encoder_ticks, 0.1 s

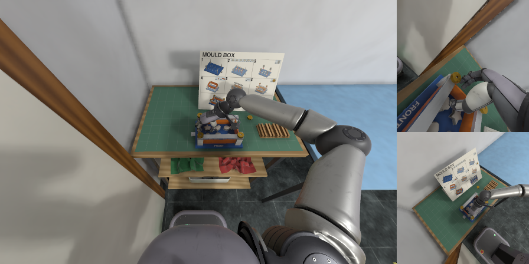R joints 96 46 79 97 -60 -55 -48, 480 -36 866, 0 0 -100, 2 100 0, 38, tips 13 15 104, 19 69 106, 5 64 105, -8 34 55. Torso joints 688. Base. Head 0 54. Camera 125 0 1351, 58 0 -81, 0 -100 0
3137,2572,2950,3157,1364,1421,1504,38,13,15,104,19,69,106,5,64,105,-8,34,55,688,0,0,2048,2047,2667

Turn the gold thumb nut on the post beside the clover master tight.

3149,2625,2940,3219,1355,1425,1512,34,12,14,104,19,60,105,5,64,105,-8,34,54,688,0,0,2048,2048,2667
